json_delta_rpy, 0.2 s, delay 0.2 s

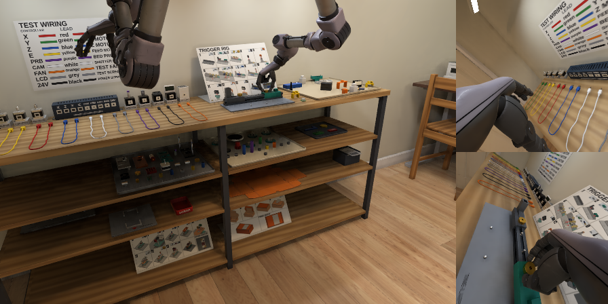R 431 -430 911, 0 0 -100, 74 67 0, 24, tips 15 28 124, 22 67 125, 5 66 125, -11 40 66, -27 38 59. L 472 334 1141, 12 23 -97, -62 -74 -25, 96, tips 15 12 123, 26 -105 124, 5 -106 125, -16 -106 122, -40 -102 103. Base. Camera -711 622 1236, 75 -52 -39, -59 -81 -5

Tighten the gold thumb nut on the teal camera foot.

{"right": {"position": {"x": 0.4, "y": 0.2, "z": -0.2}, "rotation": {"roll": 0.0, "pitch": 0.2, "yaw": -18.6}, "grip": 0.21, "index": {"index_x": -0.2, "index_y": 1.0, "index_z": 0.2}, "middle": {"middle_x": 0.0, "middle_y": -1.9, "middle_z": -0.2}}}
